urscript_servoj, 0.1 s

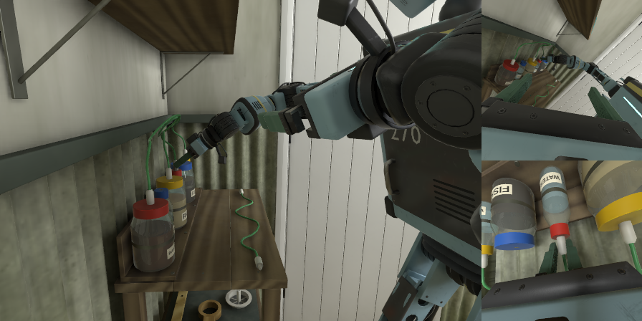R joints 100 65 -103 96 33 -48 75, 618 -454 186, 75 -22 -62, 26 97 -3, 18. L joints 41 38 -4 124 -71 64 -8, 410 144 399, 18 -98 -7, -88 -19 43, 110. Torso joints 486. Base. Camera 548 502 399, -15 -97 -21, -99 15 0
servoj([1.7531, 1.1281, -1.8031, 1.6815, 0.5727, -0.8308, 1.3121]) # right
rq_move(214) # right
servoj([0.7144, 0.6590, -0.0760, 2.1573, -1.2310, 1.1228, -0.1345]) # left
rq_move(0) # left
set_torso([0.486])
set_base([0.000, 0.000, 0.0000])

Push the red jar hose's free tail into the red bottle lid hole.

servoj([1.7471, 1.1289, -1.8019, 1.6817, 0.5566, -0.8283, 1.3237]) # right
rq_move(167) # right
servoj([0.7101, 0.6565, -0.0793, 2.1526, -1.2327, 1.1232, -0.1389]) # left
set_base([0.000, 0.000, 0.0002])
